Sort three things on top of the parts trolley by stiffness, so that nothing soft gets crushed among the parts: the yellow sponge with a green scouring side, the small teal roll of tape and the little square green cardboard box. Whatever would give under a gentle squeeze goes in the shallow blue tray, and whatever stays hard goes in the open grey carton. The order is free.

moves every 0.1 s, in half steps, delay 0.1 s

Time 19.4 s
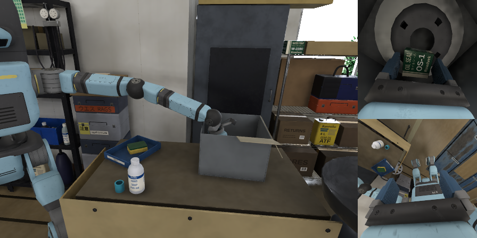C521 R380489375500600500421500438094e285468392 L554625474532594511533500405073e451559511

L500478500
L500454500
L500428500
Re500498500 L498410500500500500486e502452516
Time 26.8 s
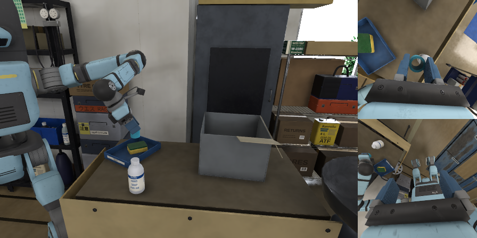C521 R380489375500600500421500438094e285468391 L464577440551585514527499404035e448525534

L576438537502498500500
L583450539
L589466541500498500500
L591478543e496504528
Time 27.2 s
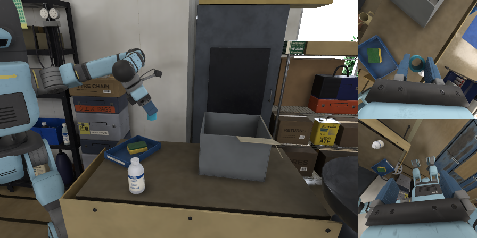C521 R380489375500600500421500438094e285468392 L481564448550585515529500404035e446526542

L593488545500498498500e496504524
L595496545e498508518
L595502545e500510512
L595500543500498498500
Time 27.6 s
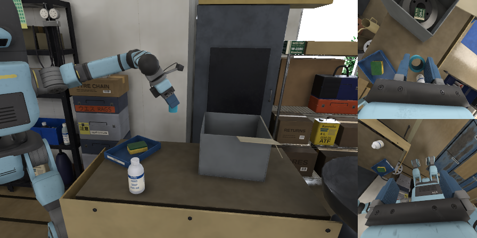C521 R380489375500600500421500438094e285468391 L502562459550585516530500405035e446528546

L595500545
L595500545
L595502545
L595502543500498498500e504498480
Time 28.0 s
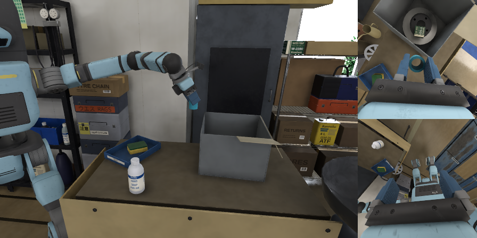C521 R380489375500600500421500438094e285468391 L523562469550585516531500405035e446530545

L597500543e506494470
L595502543e508498464
L593514543
L589526541500498498500
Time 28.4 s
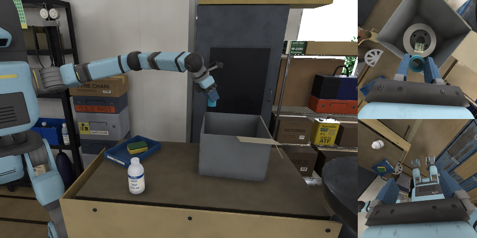C521 R380489375500600500421500438094e285468391 L545563479550585517532500405035e448530537

L580550535
L566572527
L548590519
L530600512
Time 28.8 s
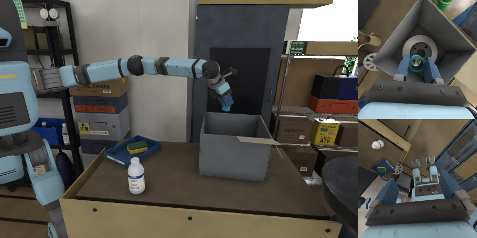C521 R381489375500600500421500438094e285468391 L561575487550585517533500406035e451537527

L516606506e508542478
L508608500e504538480
L502606498
L500604498
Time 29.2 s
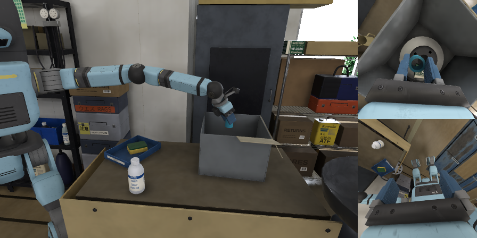C521 R380489375500600500421500438094e285468391 L564598488550585517533500406035e452547523

L498594498
L498578500
L500558500
L500538500
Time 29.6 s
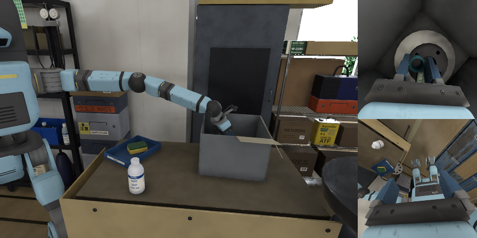C521 R381489375500600500421500438094e285468391 L564617488550585517533500405035e452556519

L498518500
hold
hold
hold
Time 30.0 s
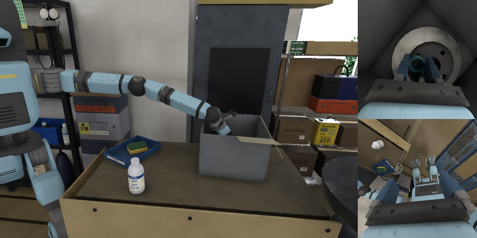C521 R380489375500600500421500438094e285468391 L564621488550585517533500405035e451558518

hold
L500500500500500500513
hold
hold
hold
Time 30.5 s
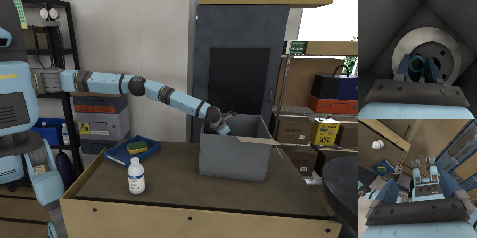C521 R380489375500600500421500438094e285468391 L564621488550585517533500405048e451558519

L500490498
L500472498
L500450500
Re500502500 L500430502e502460514
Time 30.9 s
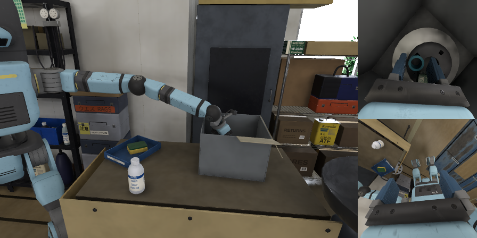C521 R381489375500600500421500438094e285468391 L564617488550585517533500405048e452554521

L498414500
L492408500
L486406502
L476408506
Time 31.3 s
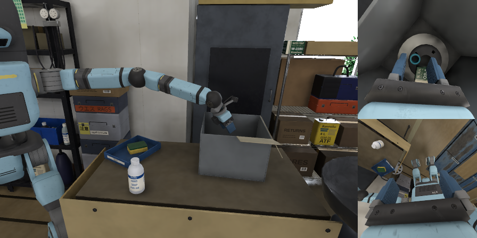C521 R380489375500600500421500438094e285468391 L563598488550585517533500405048e451544527

L468416508500500500540e493452550
L462424507500500500540e489460554
L462440505500500502540e489476548
L468458506500500502533e492482536
